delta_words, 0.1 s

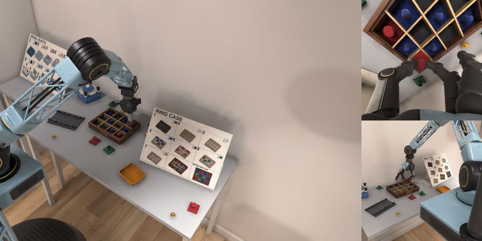R -175 1108 1254, 2 99 13, -24 -12 96, 16, tips 0 -21 176, 30 95 176, 0 18 178, -30 95 176. Camera 1987, 7 65 75, 99 -11 0

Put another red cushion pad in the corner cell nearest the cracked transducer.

R right 3 down 6 tipnear 1 tipleft 4 close 14t500510497i500500500m500486495r500501500
